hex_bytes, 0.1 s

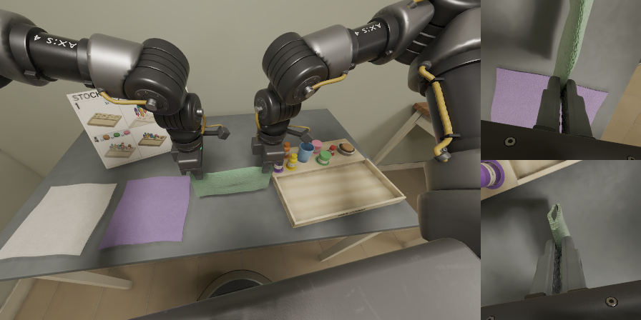R 75 387 308, 0 100 0, 11 0 -99, 4. L -121 388 285, 0 100 0, 11 0 -99, 5. Base. Head -11 49. Camera 557, 0 75 66, 100 0 0

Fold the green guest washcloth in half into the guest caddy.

800800800800800800FFF800800800800800800FFF8008007A7800800
